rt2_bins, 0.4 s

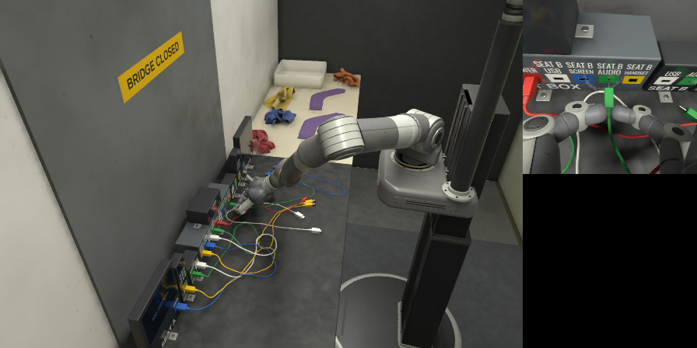R 670 78 50, 73 -2 -68, -1 -100 2, 5, tips 0 -16 160, 30 126 156, 0 12 162, -30 127 155. Camera 225 1206 1047, 24 -78 -58, -96 -27 -3

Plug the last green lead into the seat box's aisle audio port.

0 130 128 128 128 128 128 255 128 128 128 128 128 128 128 128 128 128 128 128
